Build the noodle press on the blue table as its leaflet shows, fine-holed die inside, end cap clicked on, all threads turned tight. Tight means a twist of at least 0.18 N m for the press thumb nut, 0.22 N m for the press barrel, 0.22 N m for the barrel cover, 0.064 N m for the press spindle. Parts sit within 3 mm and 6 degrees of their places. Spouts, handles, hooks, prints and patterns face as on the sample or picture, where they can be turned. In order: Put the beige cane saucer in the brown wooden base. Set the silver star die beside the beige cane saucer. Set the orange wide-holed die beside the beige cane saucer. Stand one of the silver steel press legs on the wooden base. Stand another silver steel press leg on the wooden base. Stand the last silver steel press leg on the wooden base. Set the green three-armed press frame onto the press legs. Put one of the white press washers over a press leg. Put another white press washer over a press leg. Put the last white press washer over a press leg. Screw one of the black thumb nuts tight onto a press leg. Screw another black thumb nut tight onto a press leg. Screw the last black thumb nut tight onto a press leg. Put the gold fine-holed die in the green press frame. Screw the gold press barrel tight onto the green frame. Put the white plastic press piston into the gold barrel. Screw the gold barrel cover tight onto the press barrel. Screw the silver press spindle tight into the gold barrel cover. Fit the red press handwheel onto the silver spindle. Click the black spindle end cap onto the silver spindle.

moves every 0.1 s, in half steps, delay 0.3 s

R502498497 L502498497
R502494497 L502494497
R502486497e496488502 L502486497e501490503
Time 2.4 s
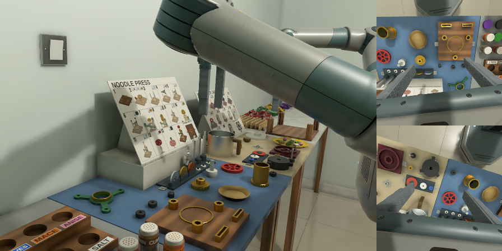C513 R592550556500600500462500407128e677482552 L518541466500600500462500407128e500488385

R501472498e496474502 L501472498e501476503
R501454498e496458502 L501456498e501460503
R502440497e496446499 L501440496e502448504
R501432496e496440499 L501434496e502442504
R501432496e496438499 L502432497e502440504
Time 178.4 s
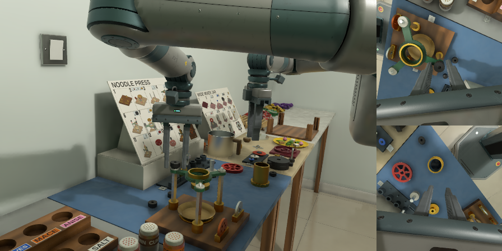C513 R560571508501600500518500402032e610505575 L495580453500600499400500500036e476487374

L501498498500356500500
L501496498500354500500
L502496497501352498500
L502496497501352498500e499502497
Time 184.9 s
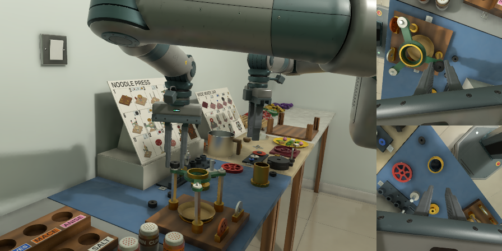C513 R560571508500600500518500402032e610505575 L495580453500600500400500507027e476487374

hold
hold
hold
hold
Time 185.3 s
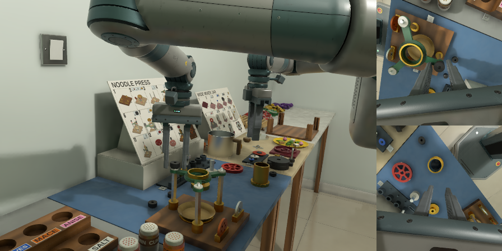C513 R560571508501600500518500402032e610505575 L495580453500600500400500502038e476487374

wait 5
L499486497
L499472497
L491454496500494500500e500470493
L477446494500488500504e501466488
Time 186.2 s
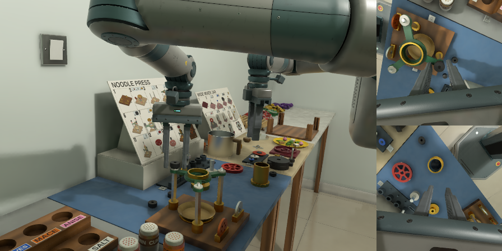C513 R560571508501600500518500402032e610505575 L495580453500600500400500500038e476487374

L451454491500476500500e501470481
L429474488500466500500
L419498491500456500500
L423518496500452500500
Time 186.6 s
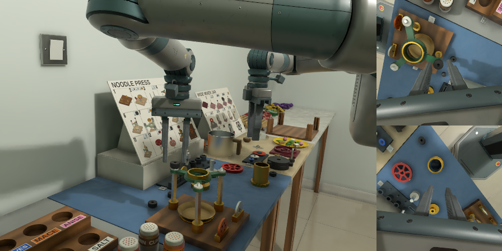C513 R560571508501600500518500402032e611504575 L494574453500600500400500498042e476483373

L443542505500450500500
L464562514500450500500
L484578523500450500500
L497590529501450503500
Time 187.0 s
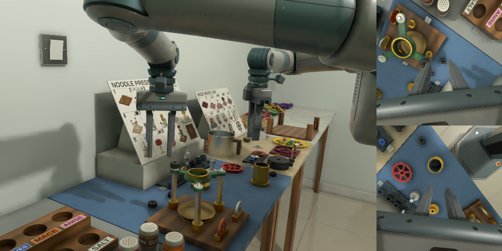C513 R560571508501600500518500402032e611505575 L482572451500600500403500478042e476482370

L505596532501450503500
L506600533501450503500
L507596532502452501500e508560549
L506590531502456501500
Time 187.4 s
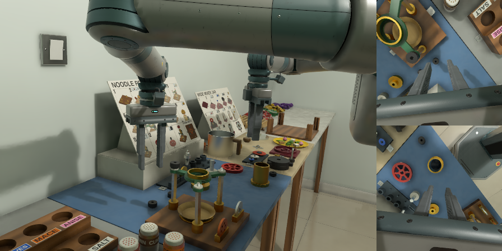C513 R560571508501600500518500402032e611504575 L478581454501600499410501455042e475489374

L506572523502464501500
L505552518502474501500
L503530509
L502514504500492500500
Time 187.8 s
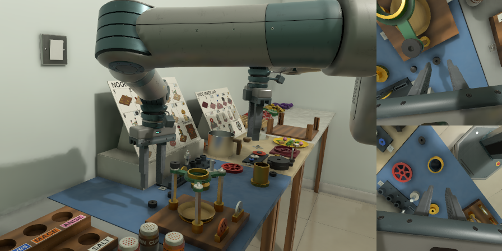C513 R560571508501600500518500402032e611504575 L478598460500600499427500431042e476498381

hold
hold
hold
L499502497
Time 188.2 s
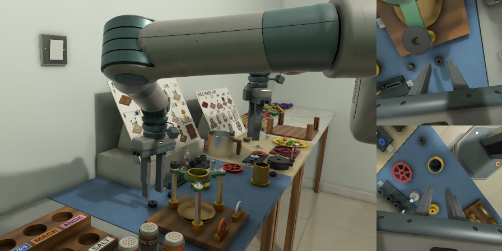C513 R560571508501600500518500402032e611504575 L479605462500600500436500423042e477503384

L499510497
L501522498
L502534497
L502542497e508524510
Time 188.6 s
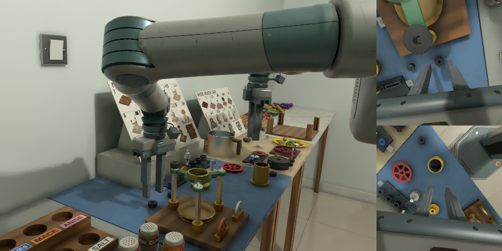C513 R560571508501600500518500402032e611504575 L479605462500600499436500423042e477503385

L502544497
L501536498
L501528498502500501500
hold
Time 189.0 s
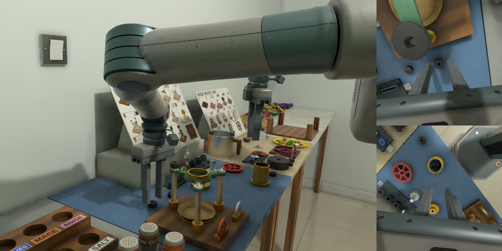C513 R560571508501600500518500402032e611504575 L479611462500600499436500423042e478506385

hold
hold
L501500498500500500460
L501498498500500500460
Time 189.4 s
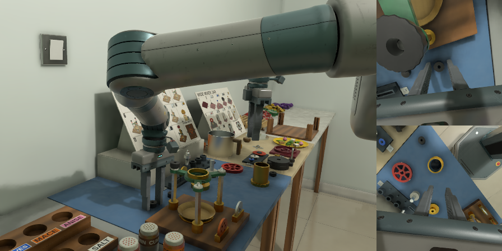C513 R560571508501600500518500402032e611503575 L479615462500600500436500423042e479509386

L501498498500500500460
hold
hold
hold
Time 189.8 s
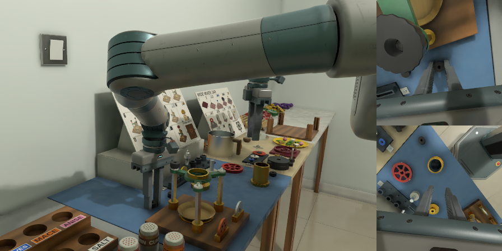C513 R560571508501600500518500402032e611503575 L479615462500600500436500423026e479509386

L503480499
L506458499500498500500
L514426505500488500500
L527400511500476500500
L539382517500464500500
L549374521500456500500
L556372521500452500500
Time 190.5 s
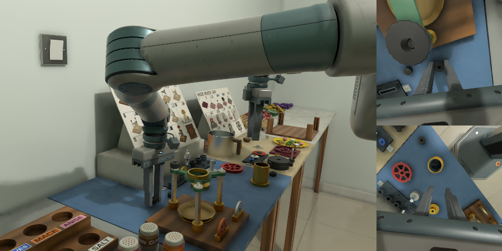C513 R560571508501600500518500402032e611503575 L480611463500600500437500422026e478506386

Re498502499 L560374519499450497500e502426516
L565388508499450497500
L574404495499450497500
L587428475500450500500
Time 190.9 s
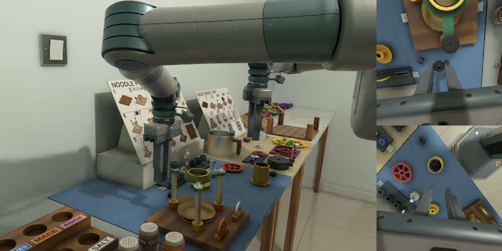C513 R560571508501600500518500402032e611503575 L486593466500600500455500411026e477496386

L597448457500450500500
L608468441500448500500
L613484430499448497500e498486482
L614494425499450497500
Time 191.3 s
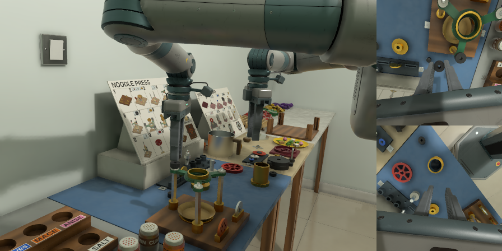C513 R560571508501600500518500402032e611504575 L497577466500600500480500402026e477485387

L610498427499454497500
L589500440498464499500
L566500456498466499500
L540500474500442500500
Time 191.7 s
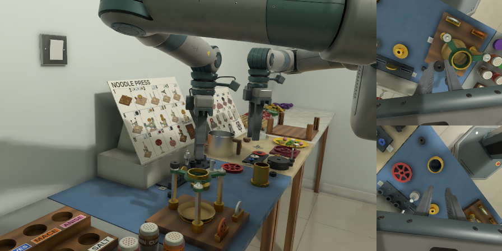C513 R560571508501600500518500402032e611504575 L513573457500600500507500400026e477482384

L520498485501410498500e499506497
L508498491501382498500
L503498495500368500500
L502500497500362500500
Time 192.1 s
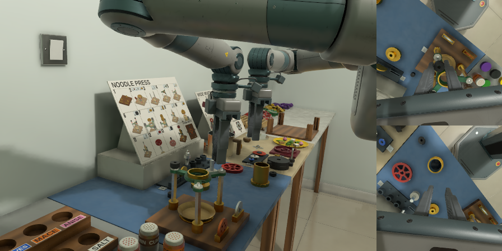C513 R560571508501600500518500402032e611504575 L524573450500600500524500403026e477483384

L501498498500360500500e499518497
L501498498500360500500
L501498498500366500500e499510497
L499498497500400500500
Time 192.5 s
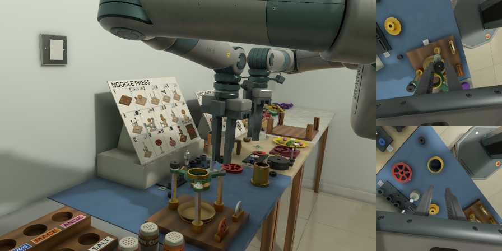C513 R560571508501600500518500402032e611503575 L526573449500600500580500440026e477484383

hold
hold
hold
hold
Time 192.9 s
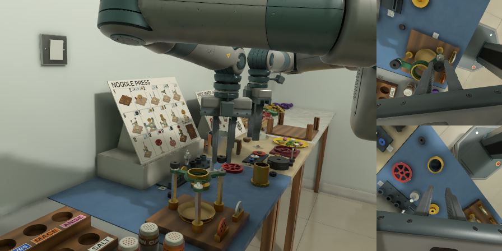C513 R560571508501600500518500402032e611504575 L526573449500600500600500506026e477486383

hold
L505506506
L509512511
L510516514
L508516513502498501500
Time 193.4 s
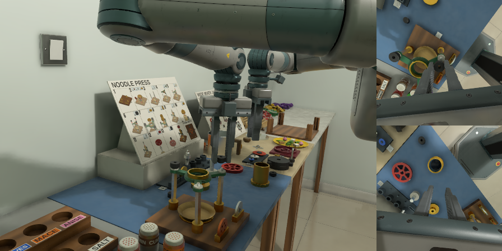C513 R560571508501600500518500402032e611504575 L526573449500600500599500517026e477486383

L504516508
L503516502
L501516498
L501516498
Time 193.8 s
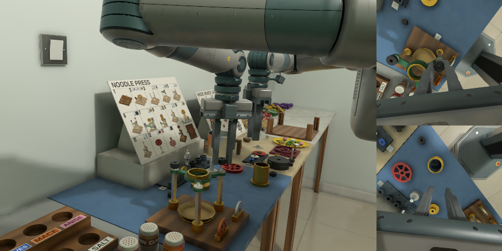C513 R560571508501600500518500402032e611504575 L527575451500600500599500517026e477488385

L501514498
L501510498
hold
hold
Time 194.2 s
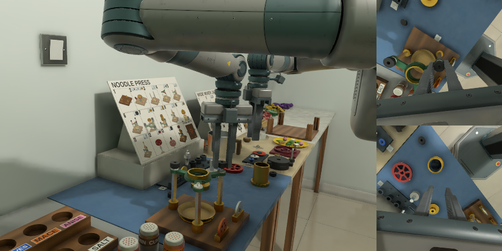C513 R560571508501600500518500402032e611504575 L527578452500600500598500518026e477490386

L499506497
hold
hold
L502506501500516500500
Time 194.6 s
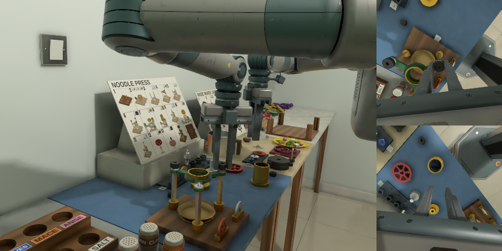C513 R560571508501600500518500402032e611504575 L527579452500600500598500518026e477491386

L503506502500538500500
L503506502500576500500e502494511
L502506501500610500500
L501506498500634500500e503484509
L501506498500646500500
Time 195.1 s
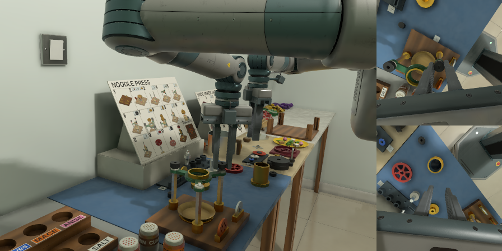C513 R560571508501600500518500402032e611504575 L527579452500600500600500508026e477491387

L501506498500650500500e501482506
L501506498500652500500
L501506498500652500500e501482506
L501506498500652500500
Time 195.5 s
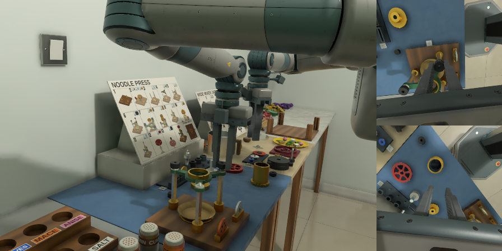C513 R560571508501600500518500402032e611504575 L527579452500600500583500444026e477488388

L502506497500652500500e501480506
L502506497500652500500
L501506496500652500500
L501506498500652500500e503486507
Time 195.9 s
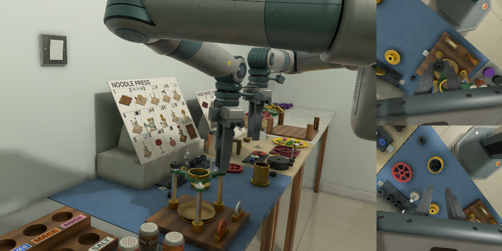C513 R560571508500600500518500402032e611504575 L527579453500600500517500402026e478485389

L501506498500652500500
L501506498500654500500
L501506498500654500500e503484509
L499506497500654500500
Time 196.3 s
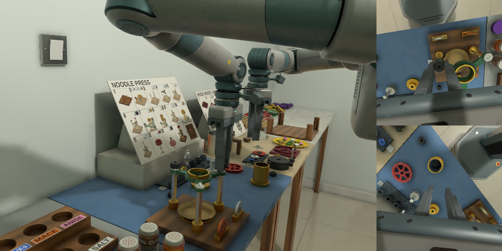C513 R560571508501600500518500402032e611504575 L527579453500600500442500419026e478481390

L501506496500652500500
L501506496500644500500e504484508
L502506497502608501500
hold
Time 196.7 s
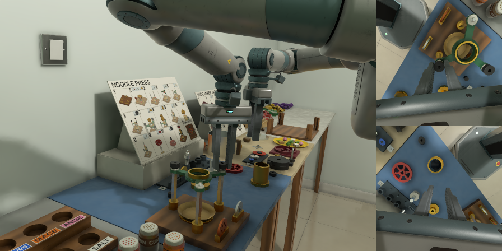C513 R560571508500600500518500402032e611503575 L527579453500600500401500486026e479478391

hold
L499506497500510500500
hold
hold
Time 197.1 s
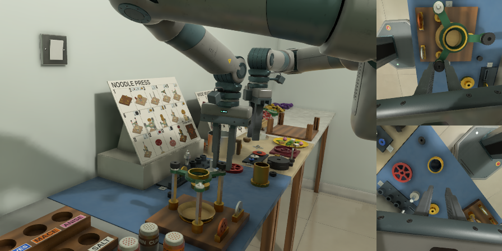C513 R560571508501600500518500402032e611504575 L527579453500600500407500538026e479476392

hold
L499506497500500500510
hold
hold
hold
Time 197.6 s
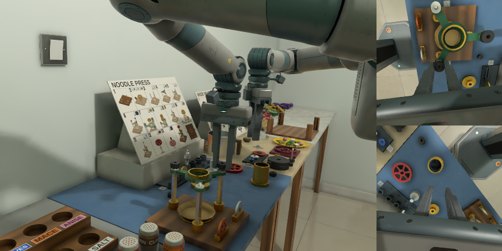C513 R560571508500600500518500402032e611504575 L527579453500600500409500542026e479476392

L504498498502494501500
L504498498502458501500
L502498497500414500500
L499498497500378500500
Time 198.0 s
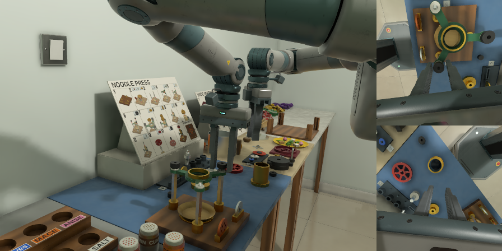C513 R560571508501600500518500402032e611504575 L527580453500600500409501542036e479476392

L499498497500362500500e496516492
L499496497500356500500
L501496498500354500500
L502496497500352500500e496516492
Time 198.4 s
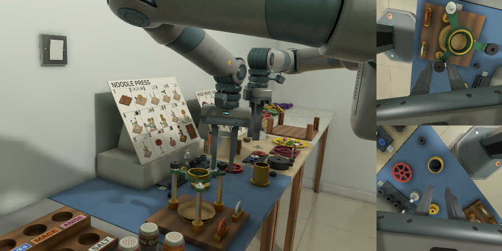C513 R560571508500600500518500402032e611504575 L527580453500600500402500519036e479478392

L502498497500352500500
L502498497500352500500
L501498498500352500500e496516492
L501498498500352500500
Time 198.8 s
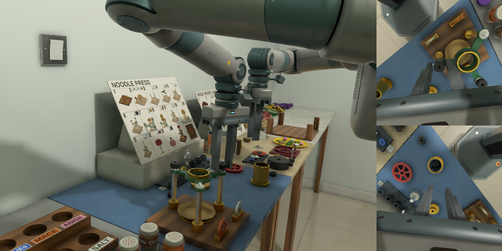C513 R560571508501600500518500402032e611504575 L527579453500600500416500446036e479480391

L501498498500352500500
L502498497502352501500
L499496497502352501500e497518491
L501496496502352501500
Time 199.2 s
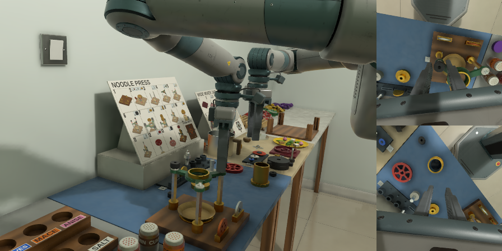C513 R560571508501600500518500402032e611503575 L527579453500600500479500402036e478483390

L501496498501352498500
L501498498501352498500e498520492
L501498498500352500500
L501498498500352500500
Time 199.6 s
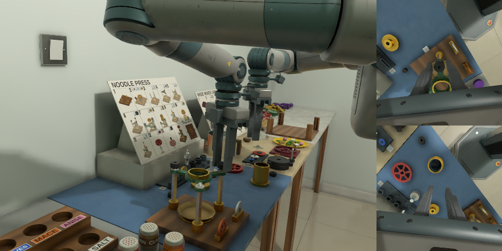C513 R560571508501600500518500402032e611503575 L527579453500600500562500422036e478486389

L502496497500352500500
L502496497500352500500e497518491
L501498496500352500500
L499498497500352500500
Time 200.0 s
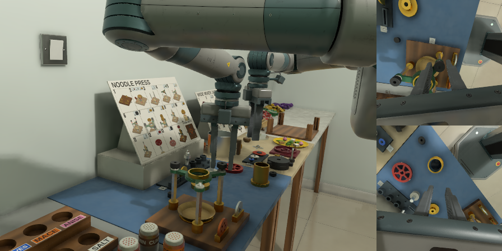C513 R560571508501600500518500402032e611503575 L527579453500600500599500489036e477489388

L501498498500352500500
L501498498500352500500e501524496
L501496498500352500500
L499496497499352502500
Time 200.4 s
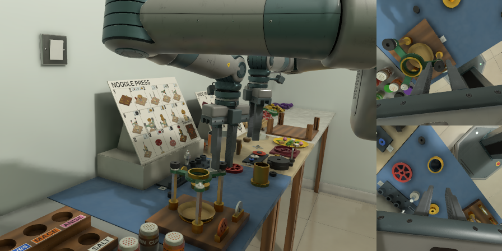C513 R560571508501600500518500402032e611504575 L527578452500600500578500562036e477492387

L502498497500358500500e501522496
L501498498500396500500
L502498497500438500500
hold
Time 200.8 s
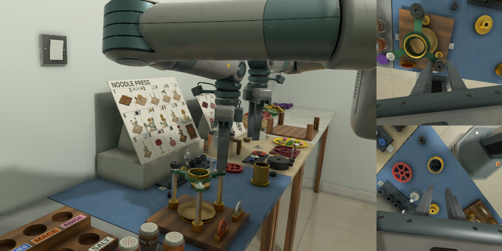C513 R560571508501600500518500402032e611503575 L527578453500600500511500599036e477496386

L502498497500492500464
hold
hold
hold
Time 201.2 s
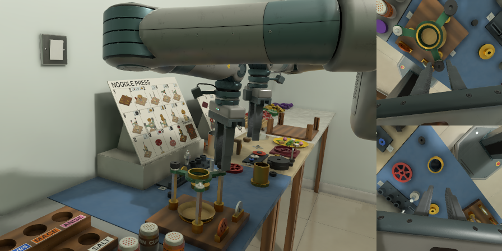C513 R560571508501600500518500402032e611504575 L527578453500600500467500594036e477497385

L501500498500502500500
L501502498500516500500
L501506498500536500500
L499506497502574501500
L499506497502610501500e501486503
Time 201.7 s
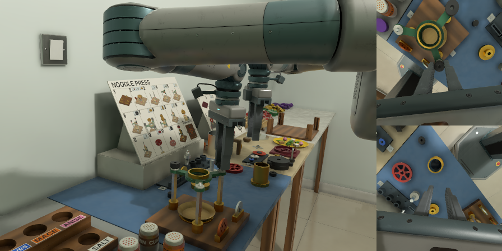C513 R560571508501600500518500402032e611504575 L527578452500600500466500594026e477497386

L499506497500636500500
L501506498500650500500
L501506498500654500500e499480504
L501506498500656500500
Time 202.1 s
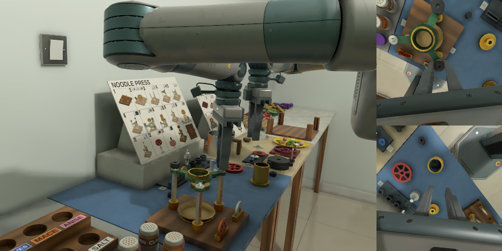C513 R560571508500600500518500402032e611504575 L527578453500600500495500600026e477496386

L499506497500656500500e499474504
L499506497500656500500
L499506497500658500500
L501506498500658500500e499480504
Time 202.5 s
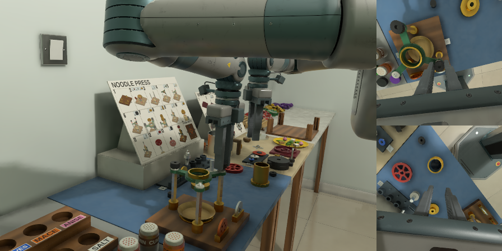C513 R560571508501600500518500402032e611504575 L527578453500600500568500574026e477492387

L501506498500658500500
L501506498500656500500
L499506497500656500500e503484507
L501506496500656500500
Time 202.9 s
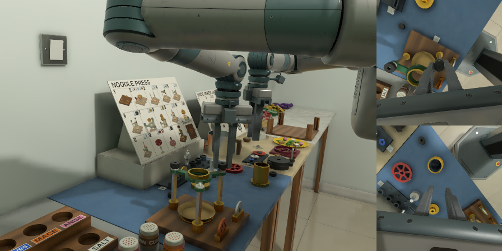C513 R560571508501600500518500402032e611504575 L527578453500600500599500511026e477489388

L501506496500656500500e501480503
L501506496500656500500
L499506497500656500500
L501506498500658500500e501484506
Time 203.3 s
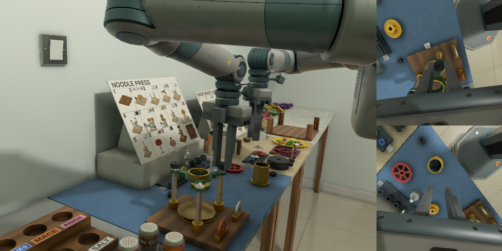C513 R560571508501600500518500402032e611504575 L527578453500600500575500434026e478485389

L501506498500658500500
L501506498500658500500e503480509
L499506497500656500500
L499506497500656500500
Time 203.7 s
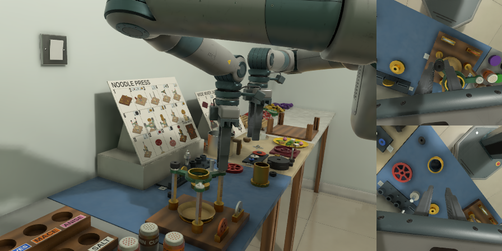C513 R560571508501600500518500402032e611504575 L527578453500600500493500400026e478482390

L499506497500656500500
L501506498500656500500e505486511
L499506497500656500500
L499506497500650500500
